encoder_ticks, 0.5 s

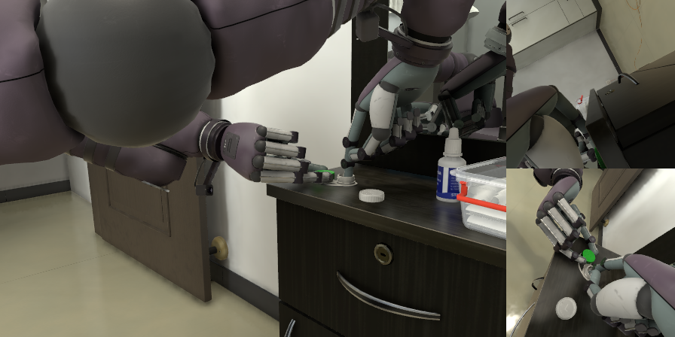R joints 54 68 98 56 -75 91 -49, 657 -508 649, -9 -12 -99, 61 78 -15, 0, tips 34 88 106, 30 117 140, 6 31 67, -9 30 62, -21 30 57. L joints -14 88 31 51 -132 -42 -20, 676 -407 636, 54 -82 -21, 83 55 -2, 20, tips 15 -7 140, 15 -47 141, 7 -38 66, -9 -37 58, -23 -35 52. Torso joints 180. Camera 92 -680 789, 81 54 -21, 55 -84 -4
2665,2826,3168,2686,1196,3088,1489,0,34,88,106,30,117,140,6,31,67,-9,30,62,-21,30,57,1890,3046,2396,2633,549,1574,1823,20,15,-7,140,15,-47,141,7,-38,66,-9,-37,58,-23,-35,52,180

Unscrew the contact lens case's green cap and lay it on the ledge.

2664,2825,3157,2688,1185,3091,1490,0,34,88,105,28,105,143,6,31,67,-9,30,61,-21,30,57,1894,3043,2397,2637,550,1579,1821,5,15,-9,140,15,-43,139,7,-38,66,-9,-37,58,-23,-35,53,180
